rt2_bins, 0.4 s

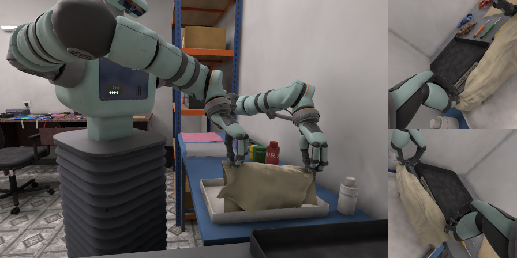R 519 -4 146, 0 -1 -100, 91 -41 0, 0, tips 13 36 103, 19 46 105, 4 47 104. L 652 150 121, 0 1 -100, -71 70 0, 0, tips 13 -37 103, 18 -47 105, 4 -47 104. Base. Camera 717 -408 308, -60 77 -19, 79 62 1

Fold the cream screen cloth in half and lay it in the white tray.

0 123 132 113 128 128 128 255 128 128 128 128 128 128 128 128 128 123 133 113 128 128 128 254 128 128 128 128 128 128 128 128 128 128 128 128
